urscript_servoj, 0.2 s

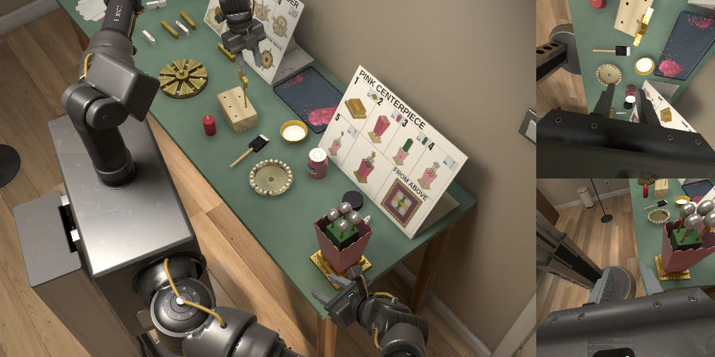R joints 86 53 -123 115 -21 27 -137, 373 -170 271, -26 78 -57, 95 31 0, 45. L joints 108 68 -124 91 -66 18 33, 474 509 305, 3 -23 -97, 99 17 -1, 37. Torso joints 926. Base. Camera 90 -694 1565, 18 54 -82, 92 -40 -6
servoj([1.5064, 0.9297, -2.1503, 1.9987, -0.3732, 0.4747, -2.3982]) # right
rq_move(151) # right
servoj([1.8863, 1.1808, -2.1570, 1.5837, -1.1506, 0.3193, 0.5805]) # left
rq_move(170) # left
set_torso([0.926])
set_base([0.000, 0.000, 0.0000])

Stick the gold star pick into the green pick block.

servoj([1.5069, 0.9293, -2.1503, 1.9971, -0.3737, 0.4764, -2.3980]) # right
servoj([1.8924, 1.1806, -2.2124, 1.3823, -1.1884, 0.4198, 0.2836]) # left
set_base([0.000, 0.000, -0.0001])
